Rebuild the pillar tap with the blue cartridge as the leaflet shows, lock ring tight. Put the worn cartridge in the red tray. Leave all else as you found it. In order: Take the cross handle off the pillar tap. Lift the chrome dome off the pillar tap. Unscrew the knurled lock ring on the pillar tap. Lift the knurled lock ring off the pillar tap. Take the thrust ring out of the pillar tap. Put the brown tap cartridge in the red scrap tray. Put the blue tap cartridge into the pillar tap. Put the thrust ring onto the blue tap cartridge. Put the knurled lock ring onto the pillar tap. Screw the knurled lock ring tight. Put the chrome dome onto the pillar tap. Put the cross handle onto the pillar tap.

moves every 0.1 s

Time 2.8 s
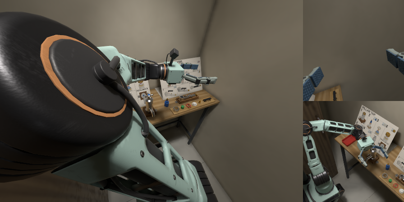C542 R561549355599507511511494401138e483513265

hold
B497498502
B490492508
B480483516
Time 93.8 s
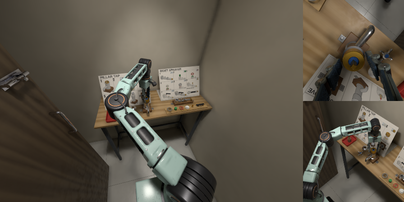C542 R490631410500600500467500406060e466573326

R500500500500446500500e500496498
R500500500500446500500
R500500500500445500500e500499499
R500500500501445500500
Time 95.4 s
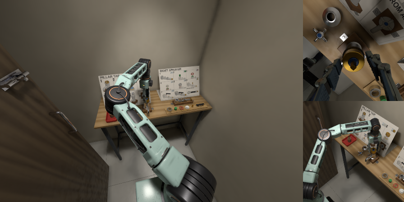C542 R490631409500600500516500599060e468563324

R500499500500446500500e503493500
R500500500500445500500
R500500500500446500500
R500500500500449501460e503493499
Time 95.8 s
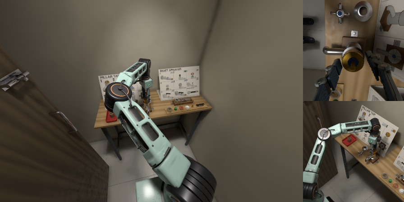C542 R490631409500600500438500579060e469559324

R500500500500469501460
R500500500500489500460
R500500500500498500460
R499500501500504500490
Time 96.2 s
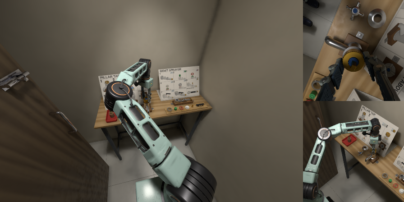C541 R490631409500600500419500558047e470559324

R499500501500524500490
R500500501500544500490
R500500501500553499500
R500500501500555499500e495511500
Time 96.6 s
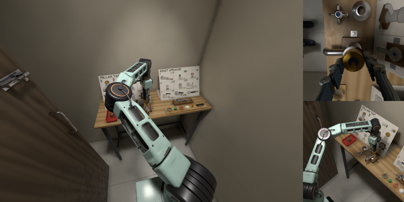C541 R490631409500600500461500592047e469560324

R500500501500555499500
R500500501500555500500
R500500501499556500500e499509502
R500500501499556500500
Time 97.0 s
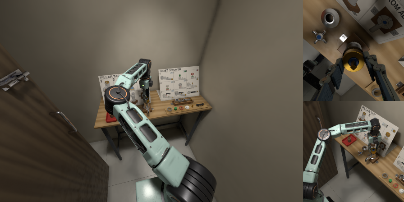C541 R490631410500600500540500591047e467564324

R500500500499556500500
R500499500500556500500e498508502
R500499500499556500500
R500499500499555500500
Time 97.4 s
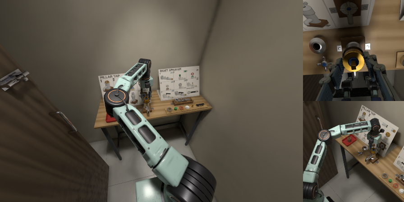C542 R490631409500600500595500530047e467567324

R500499500500554500500
R500499500500555500500e499507502
R500499500500555500500
R500499500500555500500
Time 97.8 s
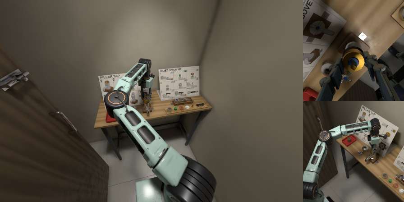C542 R490631409500600500587500451047e466570325

R500499500500555500500
R499499500500554500500e499507502
R499499500499555500500
R499499500499554499500
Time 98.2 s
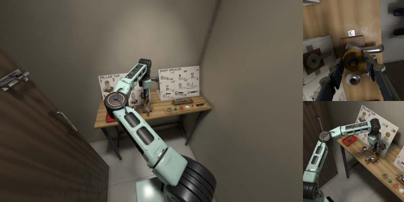C542 R490632409500600500523500403047e466572325

R500499501499555499500
R500499501499555500500e501505501
R500499501500555500500
R499499501500556500500
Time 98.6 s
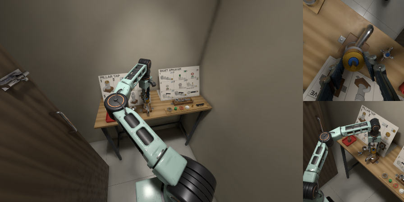C542 R490631409500600500443500418047e465574325

R500499501500555500500
R500499501500554500500e501504502
R500499501500554500500
R500499501500551500500
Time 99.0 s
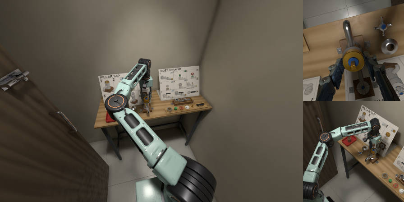C542 R490631409500600500401500486047e466575326

R500499501500531500500
R500499501500510500500
hold
hold
